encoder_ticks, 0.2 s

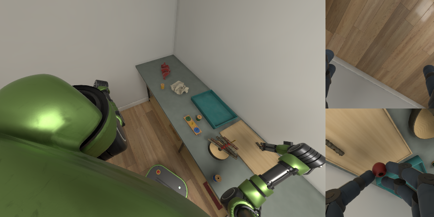R joints 25 13 107 -4 -81 -132, 583 -395 194, 32 32 -89, -46 88 15, 11, tips 0 -16 145, 12 17 147, -12 9 145. L joints 62 32 62 -38 -111 -71, 283 730 93, 0 0 -100, -100 0 0, 126, tips 0 75 145, 12 -74 147, -12 -74 147. Torso joints 681. Base. Camera 94 39 876, 48 30 -83, 53 -85 0
2332,2197,3263,2007,1127,544,11,0,-16,145,12,17,147,-12,9,145,2752,2416,2758,1621,780,1243,126,0,75,145,12,-74,147,-12,-74,147,681,0,0,2048

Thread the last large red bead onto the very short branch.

2281,2174,3392,2015,1014,535,10,0,-15,145,12,11,145,-12,12,146,2752,2416,2758,1621,780,1243,126,0,75,145,12,-74,147,-12,-74,147,681,0,0,2048
